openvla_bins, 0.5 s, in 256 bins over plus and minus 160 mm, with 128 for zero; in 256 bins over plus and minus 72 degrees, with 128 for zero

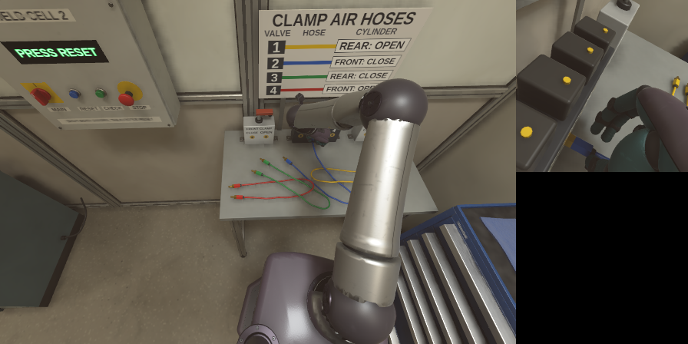R 236 -138 908, -2 30 95, 100 -6 4, 22, tips 15 28 124, 24 65 125, 6 65 125, -10 39 65, -21 39 59. Base. Camera 762, 0 -53 -84

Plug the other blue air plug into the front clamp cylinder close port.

98 156 80 140 123 97 65 128 128 128 128 128 128 128 128 128 128 128 129 128 128 128 128 128 128
